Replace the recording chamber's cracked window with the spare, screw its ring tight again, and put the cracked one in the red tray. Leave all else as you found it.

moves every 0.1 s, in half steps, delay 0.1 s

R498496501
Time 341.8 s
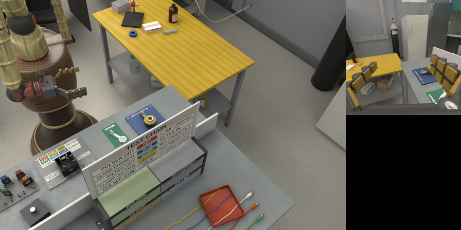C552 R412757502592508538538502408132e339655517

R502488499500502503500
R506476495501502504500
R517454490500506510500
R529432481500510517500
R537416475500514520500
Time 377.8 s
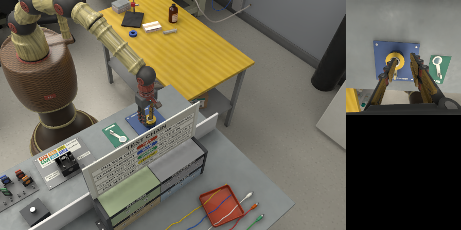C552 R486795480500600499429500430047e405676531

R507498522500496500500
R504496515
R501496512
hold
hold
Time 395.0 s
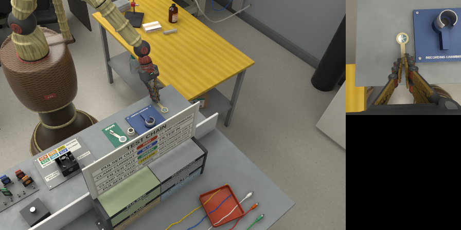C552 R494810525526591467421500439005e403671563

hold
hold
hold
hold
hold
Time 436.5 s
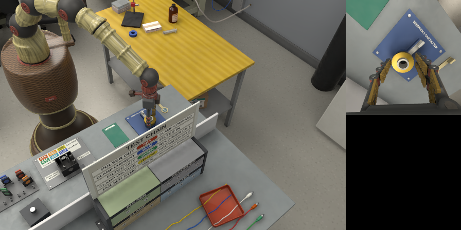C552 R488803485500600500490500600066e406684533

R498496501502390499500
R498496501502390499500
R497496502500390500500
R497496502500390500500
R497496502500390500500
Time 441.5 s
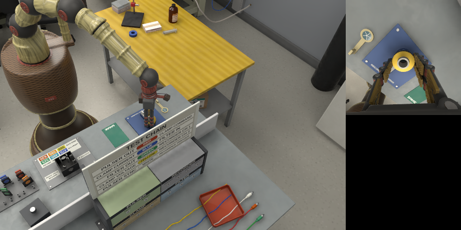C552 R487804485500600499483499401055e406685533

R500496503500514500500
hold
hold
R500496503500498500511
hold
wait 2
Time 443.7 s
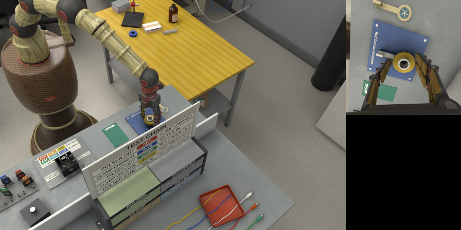C552 R488804485500600500593500463066e405686533

R498496501500388500500
R498498501500390500500
R496496501503390500500
R496496501503390500500
R497496500500390500500
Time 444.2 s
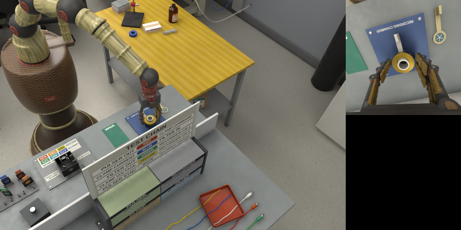C552 R488804485500600500585500552066e406686533

R497498502500390500500
R497496502500390500500
R497496502500388500500
R497496500502388499500
R497496500502390499500
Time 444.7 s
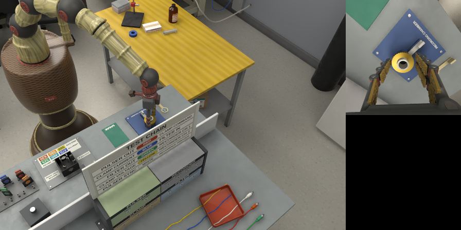C552 R488804485500600500490500599066e406685533

R497496500500390500500
R497496502500390500500
R497496502500390500500
R498496501502390499500
R498494501502388499500
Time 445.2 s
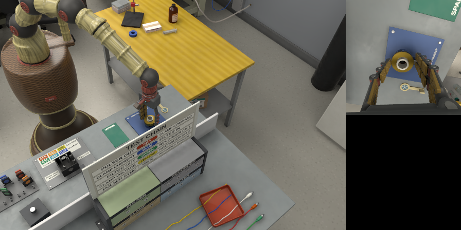C552 R488804485500600500410500544066e406685533

R496494501500388500500
R497496502500390500500
R497496502502394499460
R498496501502408499460
R497496500500428500460
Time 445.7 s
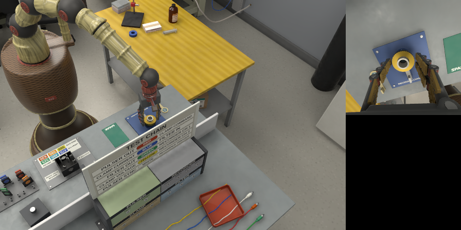C552 R488804485500600500415500448066e406685533

R496496501500460500500
R497496502500486500500
R497494502500498500460
R497496502500500500460
R497496502500500500490
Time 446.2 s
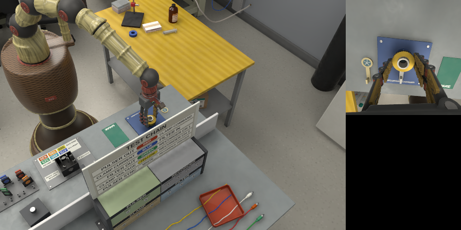C552 R488804485500600500431500428056e406685533

R497496502500500500490
R497496502500500500490
hold
hold
R497496502500528500500
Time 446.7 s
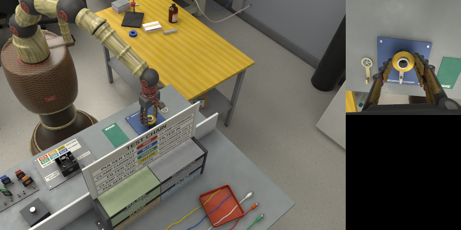C552 R488804485500600500431500428056e406685533

R497496502499558498500
R497496502499584498500
R496496501499602498500
R496496501500610500500
R496496501498606501500
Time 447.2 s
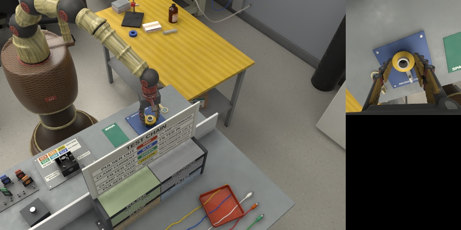C552 R488804485500600500401500486056e406685533

R496496501498580501500
R494496502498554501500
R494496502498540501500
R494496502498536501500
R494496502498536501500
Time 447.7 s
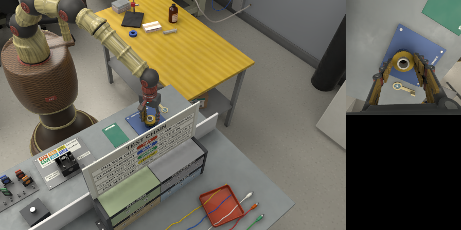C552 R488804485500600500411500545056e406685533

R494496502498542501500
R494496502498568501500
R494496502498594501500
R492496503498608501500
R492496503498610501500
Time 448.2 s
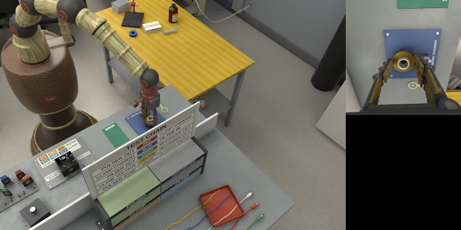C552 R488804485501600500454500589056e406685532

R492496503498610501500
R492496503498606501500
R491496504498580501500
R492496506500554503500
R492496506500540503500
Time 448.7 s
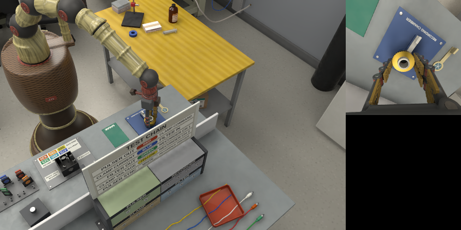C552 R488804485501600500538499592056e405684532

R492496506500536503500
R492496506500536503500
R492496506500542503500
R492496506500566503500
R492496506500594503500
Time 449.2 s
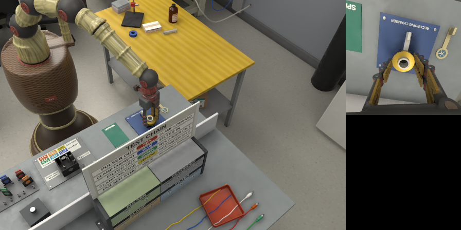C552 R488804484501600500570499571056e405684533

R493496508500608503500
R493496508500610503500
R495494506500610503500
R497496502500488500500
hold
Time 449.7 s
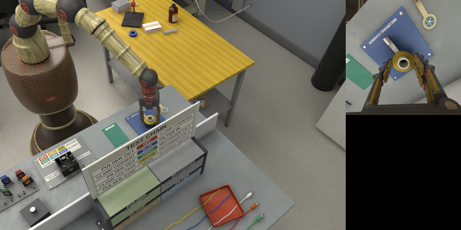C552 R488804484501600499600499491056e405684533

hold
hold
hold
R497496502501498502500
R497496502501506502500
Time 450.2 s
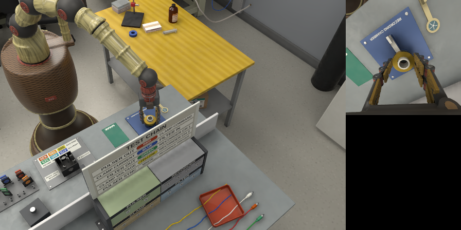C552 R488804484502600499599498515056e405684533

R496496505501514502500
R496496505501518502500
R496496505501516502500
hold
hold
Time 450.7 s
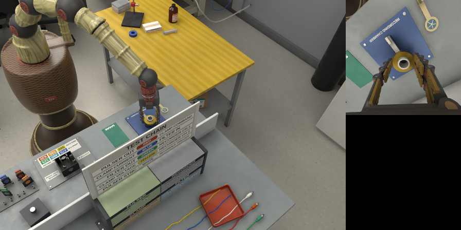C552 R488804484502600499600498510056e405684533

R497496502500500500500
hold
hold
hold
R497496502500500500511
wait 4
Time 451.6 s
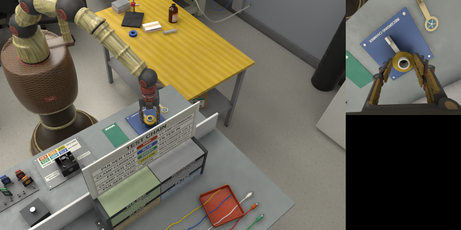C552 R488804485502600499600498509059e405684533

hold
hold
hold
hold
R497490502500504500500
R497484502500508500500
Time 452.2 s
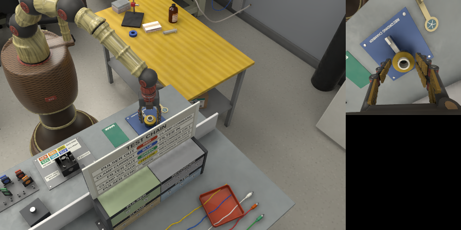C552 R488804485502600499600498509067e405684533

R497474502500506500500
R497466502500500500500
R497470502500468500500
R498484501500430500500
R497494500498408501500
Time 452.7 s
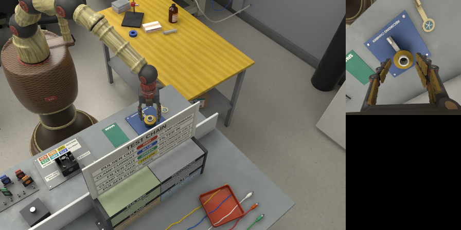C552 R488798485502600500598498522067e404681533

R497496500498404501500
R497496502500404500500
R497494502500404500500
R496494501498404501500
R496494501497404500500
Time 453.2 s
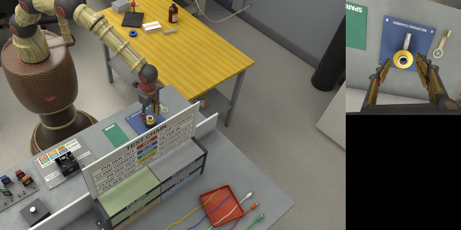C552 R488798485501600500545500589067e404681533

R498496501500404500500
R498494501500404500500
R498496501500404500500
R497494502497406500460
R497488510496424498460
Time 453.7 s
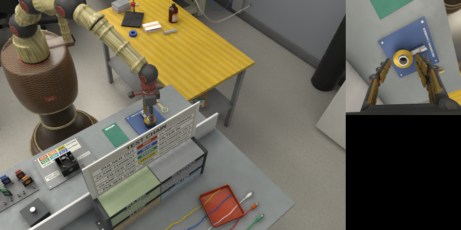C552 R488798485501600500459501591067e404681533

R499482523491448494460
R502484546480444490500
R503490568469424488460
R507492580463410490460
R508494581458408494467
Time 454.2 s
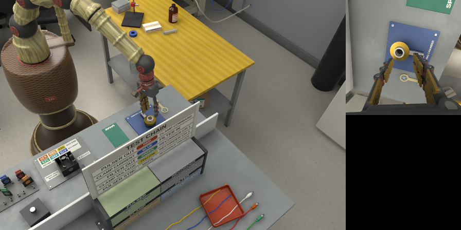C552 R489796496512598485413518546045e398669547

R508496578454410499500
R506498578451414504500
R507502577447418509500
R507508577444422512500
R508522561454436512500
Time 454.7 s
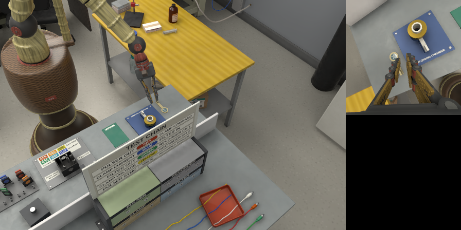C552 R491796517531586461409515461016e392667565

R505538541469458508500
R501534519484478505500
hold
R497496500
R496494501
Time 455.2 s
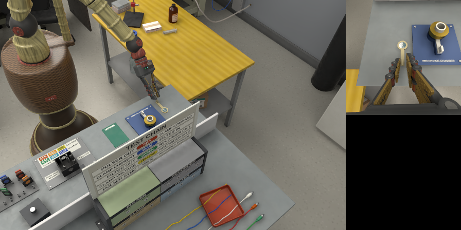C552 R493803525539579453423500436016e392672569

hold
R498500501
R498504501499502498500
R498508501
R501512502499502498500
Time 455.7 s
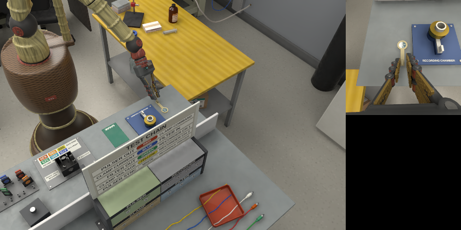C552 R493804525539579453423500437016e393674569

R500516503
R500518503500502500484
R498512501
R498506501
hold
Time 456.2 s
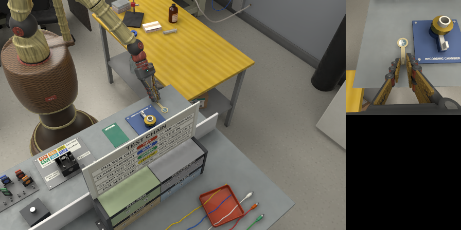C552 R493809525538579452422500438015e395677569

hold
hold
hold
hold
hold
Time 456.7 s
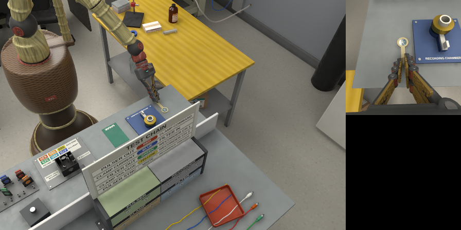C552 R493809525538579452422500438005e395677569

hold
hold
R497492500
R496486501
R494472502
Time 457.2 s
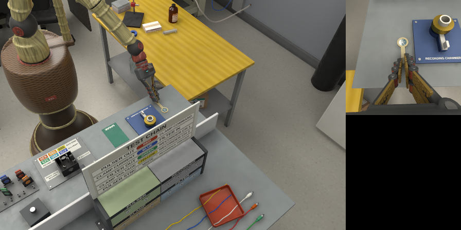C552 R493809525538579452422500438005e394676569

R490458503
R477444502
R460436503
R441430501500498500500
R428430504
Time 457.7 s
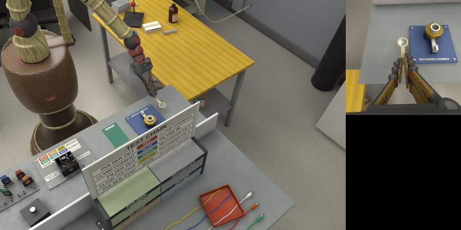C552 R487796526539579452422500437005e384665570

R421430504498498501500
R419432505500498503500
R420432502
R420432502501498502500
R425438503
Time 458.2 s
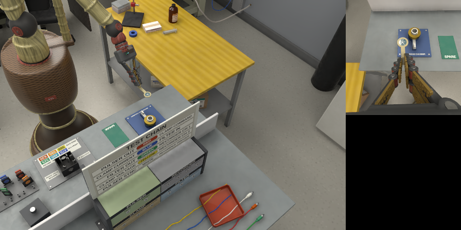C552 R467778527540579453424500435005e361650573

R434446504
R452460503500500503500
R468474501
R483486500
R493494500500500500500
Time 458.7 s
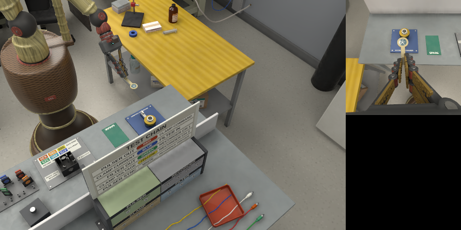C552 R454768527540579454424500434005e348644574

hold
hold
R496494501
hold
B501501500
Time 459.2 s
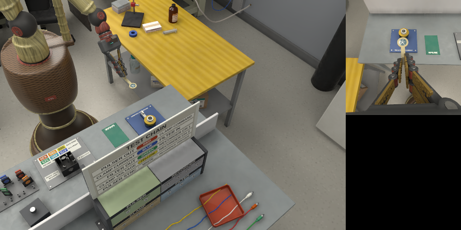C552 R454767527540579454425500434005e348643574

B503506497
B508514494
B514524490
B519533487
B524541483
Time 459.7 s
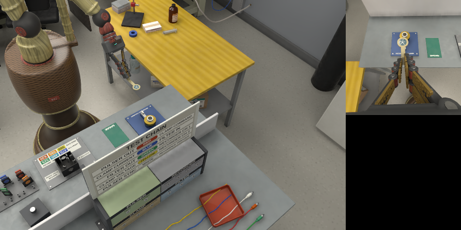C552 R461767524540579453423500436005e355644573

B528547481
B531552478
B533556477
R496496501 B535558476
B535559475
